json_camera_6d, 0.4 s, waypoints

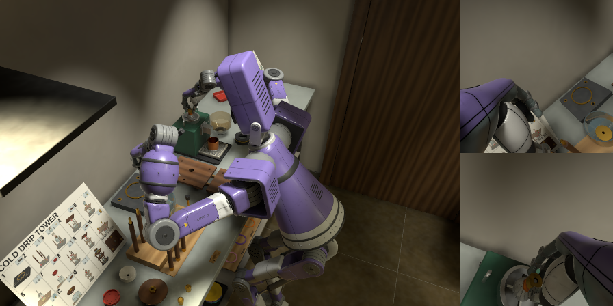R -189 -209 1959, -1 77 64, -78 -41 48, 14, tips 11 33 123, 25 62 125, 5 62 125, -11 43 56. L -281 55 1391, -1 77 64, 85 34 -40, 43, tips 15 -18 124, 24 -75 126, 6 -76 125, -10 -40 66. Base. Camera 1313, 1 -77 -64
{"right": {"position": [-0.189, -0.209, 1.959], "rotation": [-0.628, 0.489, -0.605, -0.778, -0.408, 0.478], "gripper": 0.014, "thumb": [0.011, 0.033, 0.123], "index": [0.025, 0.062, 0.125], "middle": [0.005, 0.062, 0.125], "ring": [-0.011, 0.043, 0.056]}, "left": {"position": [-0.281, 0.055, 1.391], "rotation": [0.528, -0.538, 0.657, 0.849, 0.343, -0.401], "gripper": 0.043, "thumb": [0.015, -0.018, 0.124], "index": [0.024, -0.075, 0.126], "middle": [0.006, -0.076, 0.125], "ring": [-0.010, -0.040, 0.066]}, "base": [0.000, 0.000, 0.000]}

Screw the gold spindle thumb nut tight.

{"right": {"position": [-0.189, -0.209, 1.959], "rotation": [-0.777, 0.398, -0.489, -0.630, -0.497, 0.597], "gripper": 0.001, "thumb": [0.025, 0.057, 0.113], "index": [0.022, 0.049, 0.120], "middle": [0.005, 0.051, 0.120], "ring": [-0.011, 0.043, 0.056]}, "left": {"position": [-0.281, 0.055, 1.391], "rotation": [0.528, -0.538, 0.657, 0.849, 0.343, -0.401], "gripper": 0.042, "thumb": [0.015, -0.019, 0.124], "index": [0.024, -0.075, 0.126], "middle": [0.006, -0.076, 0.125], "ring": [-0.010, -0.040, 0.066]}, "base": [0.000, 0.000, 0.000]}
